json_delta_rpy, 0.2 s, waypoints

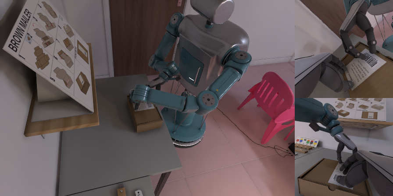R 484 82 97, 41 49 -77, 90 -36 26, 15, tips 15 32 124, 21 62 125, 4 62 126. L 574 60 85, 5 -2 -100, 23 97 -1, 35, tips 15 -22 125, 21 -72 126, 4 -72 126. Base. Camera 892 597 822, -41 -54 -73, -85 52 9

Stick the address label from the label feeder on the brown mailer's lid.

{"right": {"position": {"x": 1.4, "y": 0.4, "z": -1.1}, "thumb": {"thumb_x": -0.3, "thumb_y": -0.3, "thumb_z": -0.4}, "index": {"index_x": 0.0, "index_y": -0.7, "index_z": 0.6}}, "left": {"position": {"x": 1.3, "y": 1.9, "z": -7.0}, "rotation": {"roll": 0.0, "pitch": 0.1, "yaw": -0.1}, "grip": 0.37, "thumb": {"thumb_x": -2.0, "thumb_y": 1.0, "thumb_z": -0.2}, "index": {"index_x": 0.0, "index_y": 0.5, "index_z": 0.0}, "middle": {"middle_x": 0.0, "middle_y": 0.1, "middle_z": 0.0}}}
